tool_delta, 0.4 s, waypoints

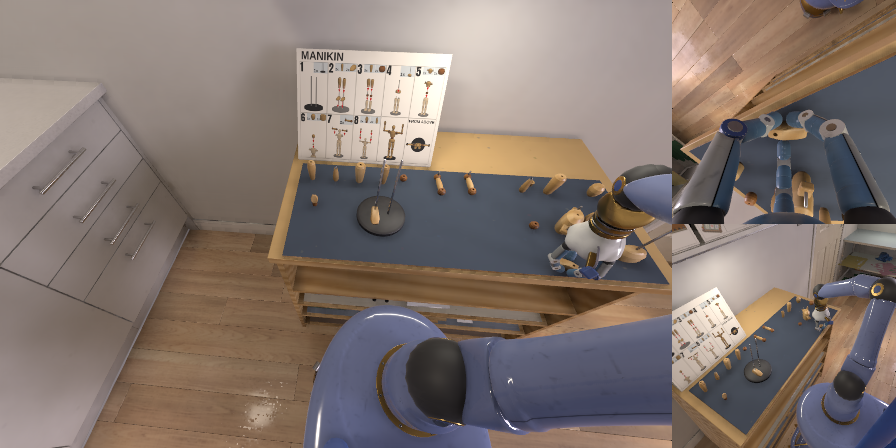R 535 557 265, 17 98 -8, -38 14 91, 23, tips 0 -11 146, 10 6 146, -31 18 147. Base. Camera 583, 0 82 57, 100 0 0

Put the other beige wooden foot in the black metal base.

R500500500500500500496t500500500i501500500m506497500 B500500500
